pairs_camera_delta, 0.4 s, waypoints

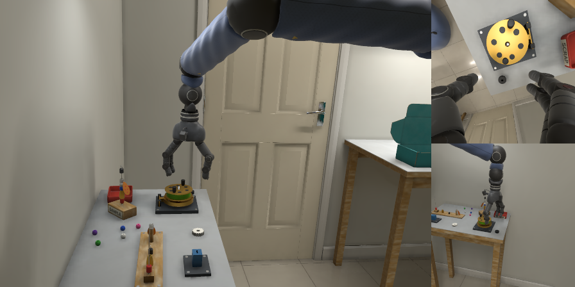R -95 95 1247, -5 97 25, -97 -11 24, 103, tips 0 -64 176, 15 62 178, -15 62 178. Base. Camera 505, 5 -97 -25

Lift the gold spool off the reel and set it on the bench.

position x=-20 y=-8 z=-63 rotation rx=+0.2 ry=-2.7 rz=-0.9 grip=+1 thumb thumb_x=+0 thumb_y=-1 thumb_z=+0 index index_x=+0 index_y=+1 index_z=+0 middle middle_x=+0 middle_y=+0 middle_z=+0 | base forward=+0 left=+0 turn_left=+0.0
